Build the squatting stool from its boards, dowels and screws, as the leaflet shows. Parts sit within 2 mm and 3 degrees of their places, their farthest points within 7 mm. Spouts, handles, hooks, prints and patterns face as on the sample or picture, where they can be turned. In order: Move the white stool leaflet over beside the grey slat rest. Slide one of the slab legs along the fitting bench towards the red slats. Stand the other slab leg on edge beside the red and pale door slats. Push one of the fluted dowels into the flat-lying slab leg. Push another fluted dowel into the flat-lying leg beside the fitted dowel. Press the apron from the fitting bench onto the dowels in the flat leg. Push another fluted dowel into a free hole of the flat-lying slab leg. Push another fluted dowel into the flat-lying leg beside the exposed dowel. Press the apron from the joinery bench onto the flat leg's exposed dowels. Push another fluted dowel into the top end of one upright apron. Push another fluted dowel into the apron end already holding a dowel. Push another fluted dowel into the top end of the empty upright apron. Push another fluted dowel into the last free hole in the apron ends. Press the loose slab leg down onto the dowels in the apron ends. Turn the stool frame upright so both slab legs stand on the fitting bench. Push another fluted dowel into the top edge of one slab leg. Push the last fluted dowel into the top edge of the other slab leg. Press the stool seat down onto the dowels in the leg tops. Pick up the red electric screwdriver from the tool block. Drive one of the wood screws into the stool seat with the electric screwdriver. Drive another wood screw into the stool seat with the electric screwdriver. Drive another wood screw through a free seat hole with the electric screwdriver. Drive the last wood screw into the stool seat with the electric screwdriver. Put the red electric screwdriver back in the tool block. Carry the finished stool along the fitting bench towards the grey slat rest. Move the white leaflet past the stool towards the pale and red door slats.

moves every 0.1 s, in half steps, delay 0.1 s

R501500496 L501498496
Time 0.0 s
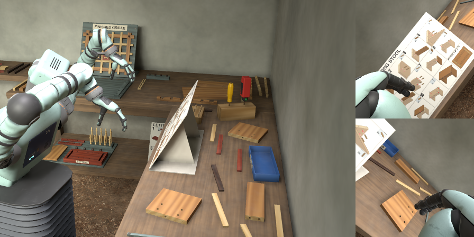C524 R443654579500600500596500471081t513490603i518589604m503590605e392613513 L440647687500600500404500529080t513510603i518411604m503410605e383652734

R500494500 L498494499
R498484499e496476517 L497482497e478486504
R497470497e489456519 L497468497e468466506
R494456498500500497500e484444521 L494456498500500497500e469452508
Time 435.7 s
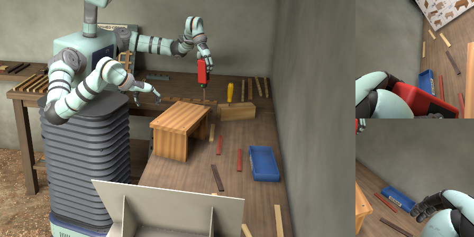C524 R474638596515593533599484499053t513507605i518572606m504572605e391649595 L533634688509599504454501589031t530483603i514437605m503442603e506632767

L503520503
L503520503
hold
L503520503
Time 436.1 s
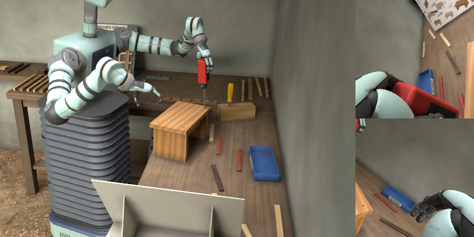C524 R474638596515593533599484499053t513507605i518572606m504572605e391648595 L533635688509600504454501589031t530483603i514437605m503442603e506632767

hold
L502520504
hold
L505520504
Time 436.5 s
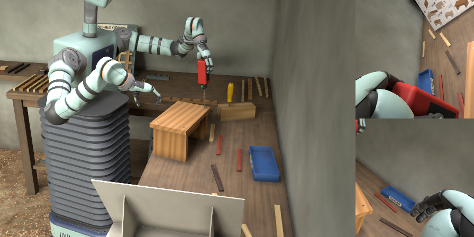C524 R474638596515593533599484499053t513507605i518572606m504572605e391648595 L533635688509599504454501589031t530483603i514437605m503442603e506633767

hold
hold
L503520503
hold
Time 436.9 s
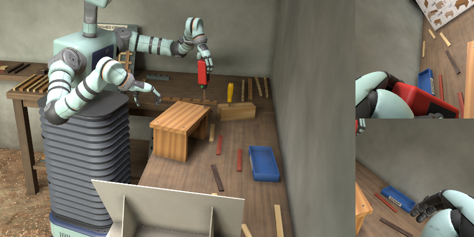C524 R474638596515593533599484499053t513507605i518572606m504572605e391648595 L533636688509599504454501589031t530483603i514437605m503443603e505633767

hold
hold
L503520503
hold
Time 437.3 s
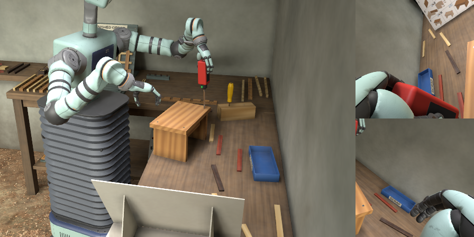C524 R474638596515593533599484499053t513507605i518572606m504572605e391648595 L533636688509600504454501589031t530483603i514437605m503443603e505633767

hold
hold
L503520503
hold
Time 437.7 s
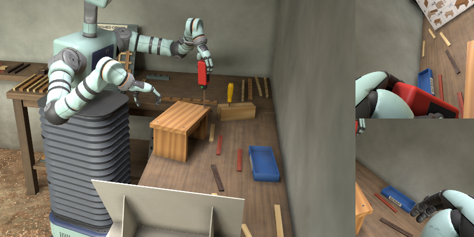C524 R474638596515593533599484499053t513507605i518572606m504572605e391648595 L533636688509599504454501589031t530483603i514437605m503443603e505633767

hold
hold
hold
L502520504
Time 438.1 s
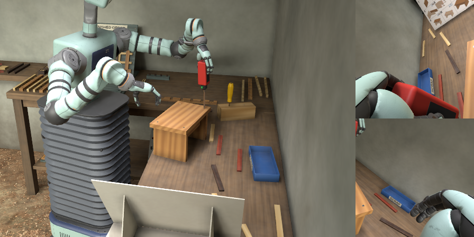C524 R474638596515593533599484499053t513507605i518572606m504572605e391648595 L533636688509599504454501589031t530483603i514437605m503443603e505633767

hold
hold
L503520503
hold
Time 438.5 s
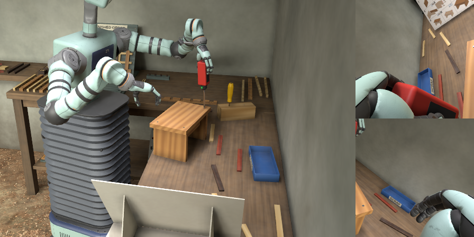C524 R474638596515593533599484499053t513507605i518572606m504572605e391648595 L533637688509599504454501589031t530483603i514437605m503443603e505634767

hold
L503520503
hold
L503520503
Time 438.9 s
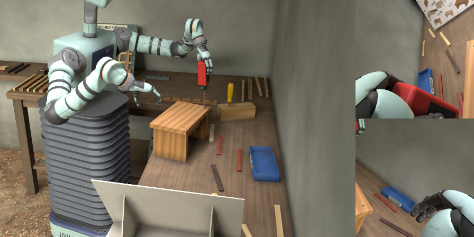C524 R474638596515593533599484499053t513507605i518572606m504572605e391648595 L533637688509599504454501589030t530483603i514437605m503443603e505634767

hold
L503520503
hold
L503520503
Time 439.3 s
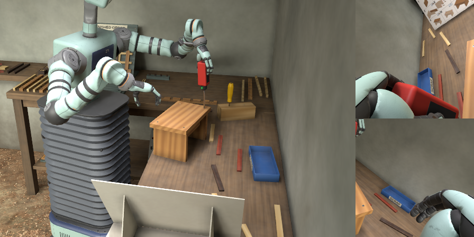C524 R474638596515593533599484499053t513507605i518572606m504572605e391648595 L533637688509599504454501589030t530483603i514437605m503443603e505634767

L503522503
hold
hold
L503522503
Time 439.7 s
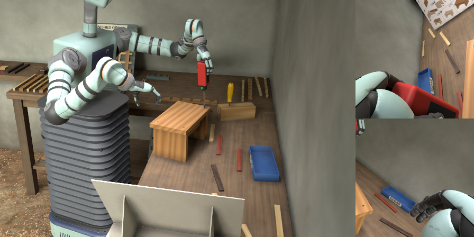C524 R474638596515593533599484499053t513507605i518572606m504572605e391648595 L533637688509599504454501589030t530483603i514437605m503443603e505634767

hold
hold
L503522503
hold
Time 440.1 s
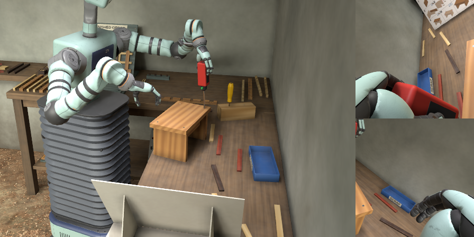C524 R474638596515593533599484499053t513507605i518572606m504572605e391648595 L533637688509599504454501589030t530483603i514437605m503443603e505634767

hold
L505522504
L503524503
hold
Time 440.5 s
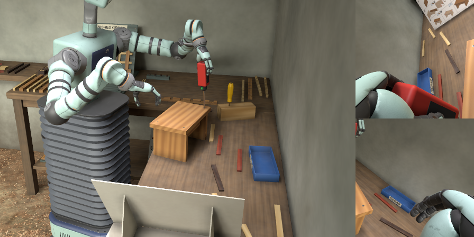C524 R474638596515593533599484499053t513507605i518572606m504572605e391648595 L533638688509599504454501589030t531483603i514437605m503443603e505634767

hold
L505524504
hold
hold
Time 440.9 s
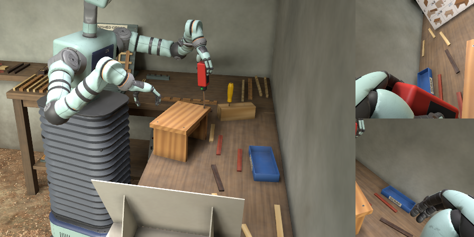C524 R474638596515593533599484499053t513507605i518572606m504572605e391648595 L533638688509599504454501589030t531483603i514437605m503443603e505635767

L503524503
hold
L503524503
hold
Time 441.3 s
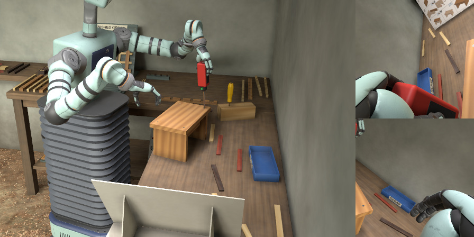C524 R474638596515593533599484499053t513507605i518572606m504572605e392648595 L533638688509599504454501589030t531483603i514437605m503443603e505635767

L505524504
L505526504
hold
hold
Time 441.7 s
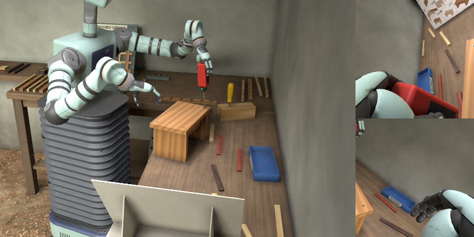C524 R474638596515593533599484499053t513507605i518572606m504572605e391648595 L533638688510599504453501589030t531483603i514437605m503443603e505635767

hold
L503520503
L503512503
L503502503
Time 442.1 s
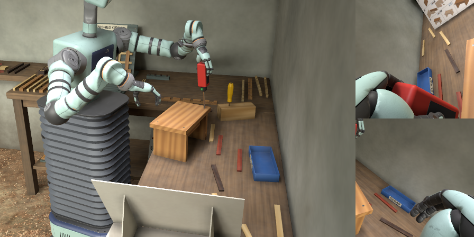C524 R474638596515593533599484499053t513507605i518572606m504572605e392649595 L533638688509599504453501589030t531483603i514437605m503443603e505635767

L502492504
L499492504
hold
hold
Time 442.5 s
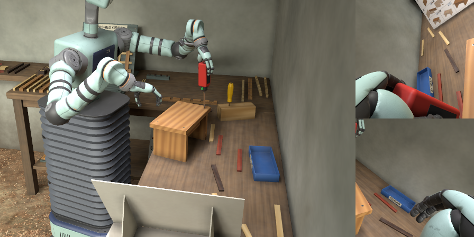C524 R475639596515593533599484499053t513507605i518572606m504572605e391648595 L534638688509599505454500589032t528484604i515437605m503441604e506634767

Lt494468489m501509497
hold
L500502503t498468489
L500504503
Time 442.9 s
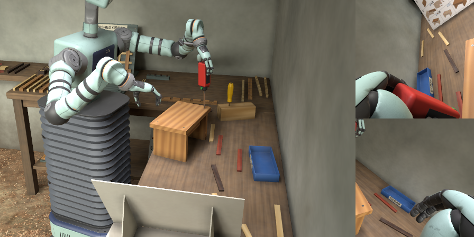C524 R474638596515593533599484499053t513507605i518572606m504572605e391648595 L533637688509599505455500589033t524484604i516436605m503440604e505634767

L500510503
L500514503t498468489
L502518504
L505522504t499468489
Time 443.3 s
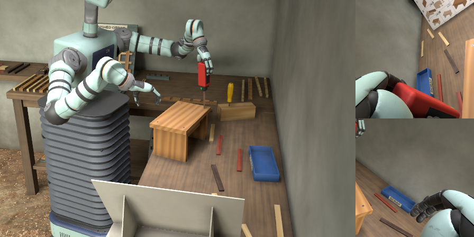C524 R474638596515593533599484499053t513507605i518572606m504572605e391648595 L533638688510599504455501589033t525484604i516436605m503440604e505634767

L505520504t492470490m500506498
L503522503t486470491
hold
L503522503
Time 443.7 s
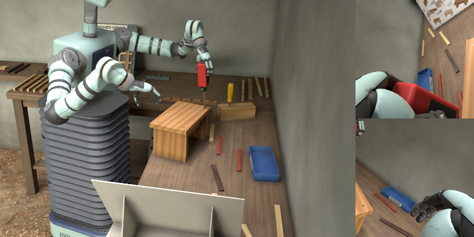C524 R474638596515593533599484500053t513507605i518572606m504572605e391648595 L533638688510599504454501589029t533482602i514437605m503444603e505635768

hold
L503524503
hold
hold
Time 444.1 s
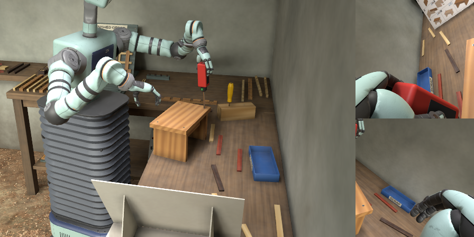C524 R474638596515593533599484499053t513507605i518572606m504572605e391649595 L533639688509599504454501589029t533482603i514437605m502444603e505635768

L505524504
hold
L503526503
hold
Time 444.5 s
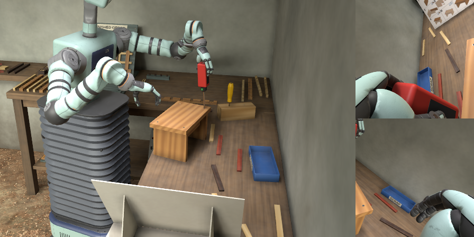C524 R474638596515593533599484499053t513507605i518572606m504572605e392649595 L533639688509599504453501588029t533482603i514437605m502444603e505635768

hold
hold
L503522503
L503514503
L503504503
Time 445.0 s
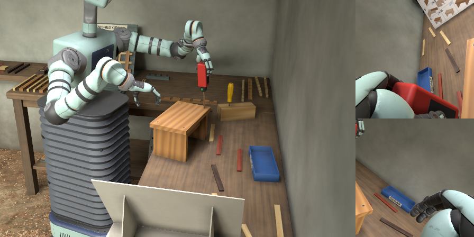C524 R474638596515593533599484499053t513507605i518572606m504572605e392649595 L533639688509599504453501588029t533482603i514437605m502444603e505635768

L502496504
L499494504
hold
hold
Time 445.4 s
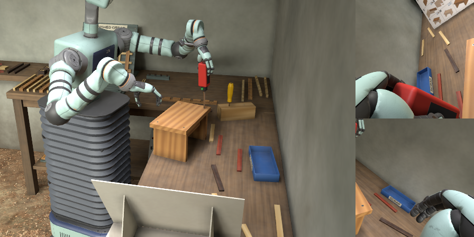C524 R475639596515593533599484499053t513507605i518572606m504572605e391648595 L533638688509600505454500589032t528484604i515437605m502442604e506634767

Lt493468489m501508498
L500498503t496471491i502521495m501508498
L500490503t498475493i501518496m501507498
L500476503t498479495i501516497m501506499e498492490
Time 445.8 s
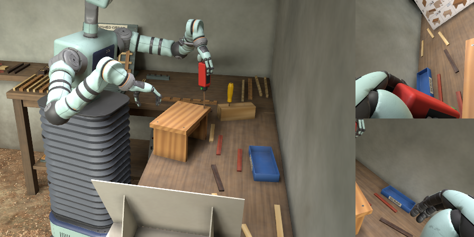C524 R474638596515593533599484499053t513507605i518572606m504572605e391648595 L533637688509599505455500589034t524484604i516436605m503440605e506633768

L498454509t499481495i500514497
L493444520t498483497i500513498m500505499
L491476550t497484497i500512498
L490516579t496485497i500511498m500504498
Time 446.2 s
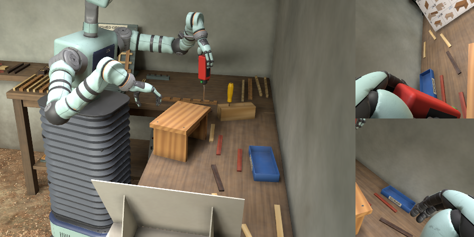C524 R474638595515593533599484499053t513507605i518572606m504572605e391648595 L533629691510599505455500589034t525485604i516436606m503440605e506629767

L489538591t496486497
L488542593m500504499e486548583
L488542590i501510498m500504499
L486542589t497486498
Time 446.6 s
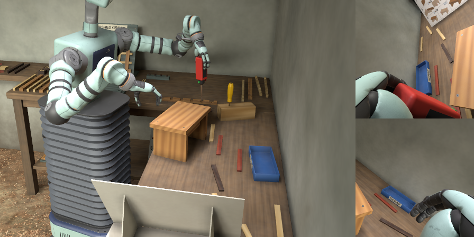C524 R475638596515593533599484500053t513507605i518572606m504572605e391648595 L531638710510599504455501589035t523485604i516436605m503439605e504636785

L485542588
L486542589t497487498
L486542589i500509499m500503499e456540575
L486544586e451544566
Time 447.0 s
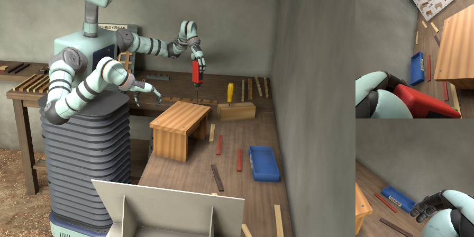C524 R474638596515593533599484500053t513507605i518572606m504572605e391648595 L528648730510599504455501589035t522486605i516436605m503439605e497644805

L490550566
L494554543
L496544520
L498528506
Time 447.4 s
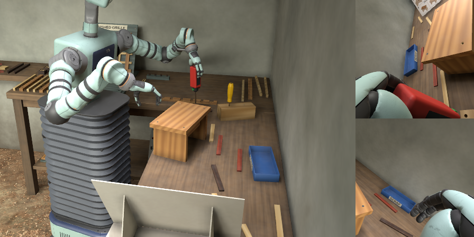C524 R475638596515593533599484500053t513507605i518572606m504572605e391648595 L526660742509599504455501589036t522486605i516436606m503439605e486654816

L497512500
hold
hold
hold
hold
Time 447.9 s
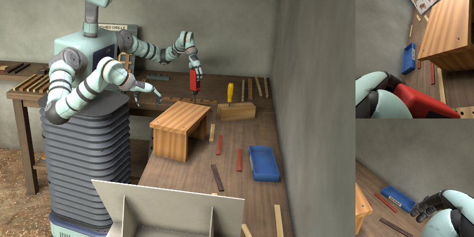C524 R475638596515593533599484500053t513507605i518572606m504572605e391648595 L526663742509599505455500589036t522486605i516436606m503439605e484657817

hold
L498496499
hold
hold
hold
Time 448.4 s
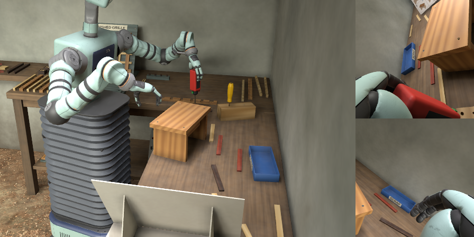C524 R475638596515593533599484499053t513507605i518572606m504572605e391648595 L526663742509599505455500589036t522486605i516436606m503439605e485657817

L497494500
L496494499
L493494499
L493494499
hold
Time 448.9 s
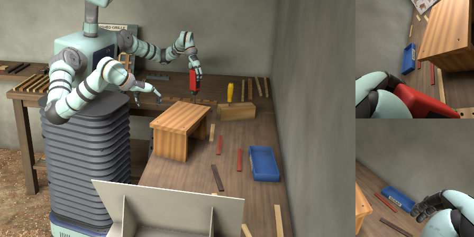C524 R475638596515593533599484499053t513507605i518572606m504572605e391648595 L526663741509599505455500589036t522486605i516436606m503439605e485656817

L497494500
hold
hold
L497498500
L496502502
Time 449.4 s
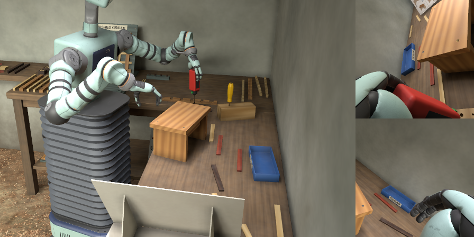C524 R475638596515593533599484499053t513507605i518572606m504572605e391648595 L525662741509599505455500589036t522486605i516436606m503439605e485656817

L496504502
L496506502
L496506502
L497504500
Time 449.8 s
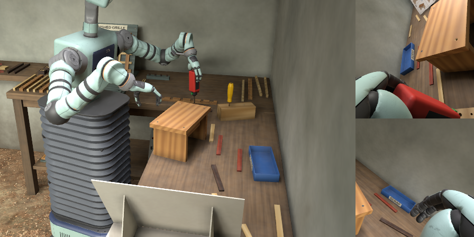C524 R475638596515593533599484499053t513507605i518572606m504572605e391648595 L525664741509599505455500589036t522486605i516436606m503439605e484657817

L497504500
L497504500
L499504502e498514493
L499504502
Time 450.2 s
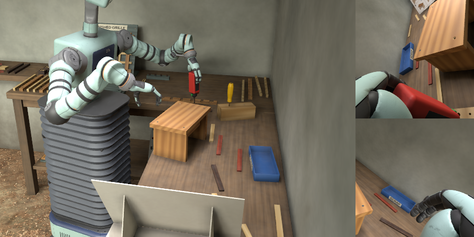C524 R474638596515593533599484499053t513507605i518572606m504572605e391648595 L525666741509599504455500589036t522486605i516436606m502439605e483659817

hold
hold
hold
hold
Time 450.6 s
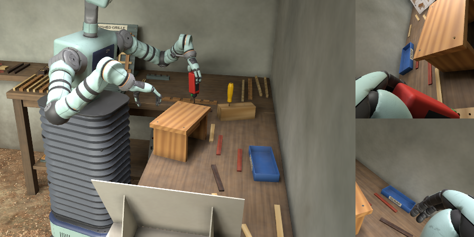C524 R474639596515593533599484499053t513507605i518572606m504572605e391648595 L525666741509599504455500589036t522486604i516436606m502439605e483660816

hold
hold
hold
L500492503
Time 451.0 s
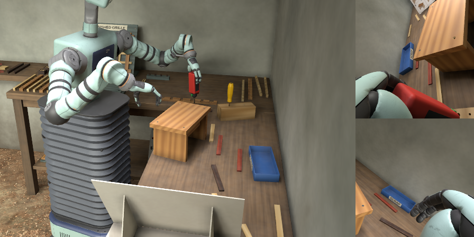C524 R474639596515593533599484499053t513507605i518572606m504572605e391648595 L525666741509599504455500589036t522486604i516436606m502439605e483660816

L499480502
L497466500
L496456502
L496452502
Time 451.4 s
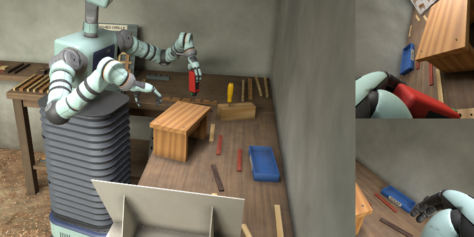C524 R475639596515593533599484499053t513507605i518572606m504572605e391648595 L525663741509599505455500589036t522486604i516436606m502439605e485657816

L496448499
L491440486e526460488
L484432473e533454478
L474430454e540446463
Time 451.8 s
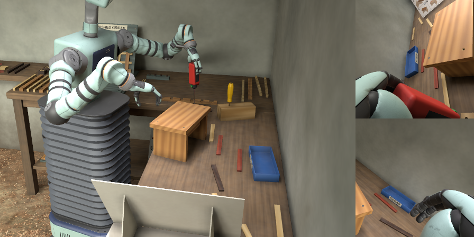C524 R475638596515593533599484499053t513507605i518572606m504572605e391648595 L524652740509599505455500589036t522486604i516436606m502439605e489648816

L466432439
L464436432
L464436432
L463436433e534446434
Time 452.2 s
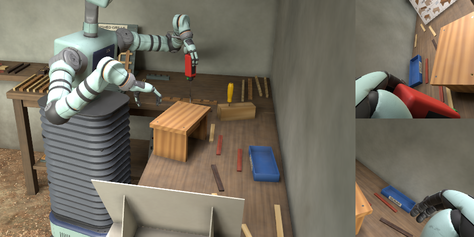C524 R475639596515593533599484499053t513507605i518572606m504572605e391648595 L518638727509599505455500589036t522486604i516436606m502439605e498634807

L463436433e529448427
L464436432
L463438433
L465452440
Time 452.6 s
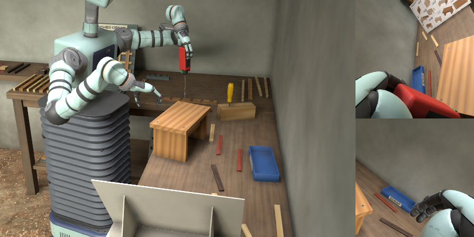C524 R475639596515593533599484499053t513507605i518572606m504572605e391648595 L511625711509599505455499589036t522486604i516436606m502439605e505621791

L471472451
L483496474
L494512495e504522490
L499510504
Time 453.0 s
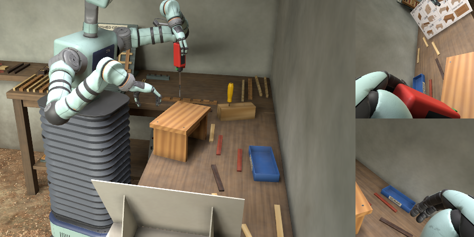C524 R474639595515593533599484499053t513507605i518572606m504572605e391648595 L505619700509599505455500589036t522486604i516436606m502439605e506613781

hold
hold
L497496503
hold
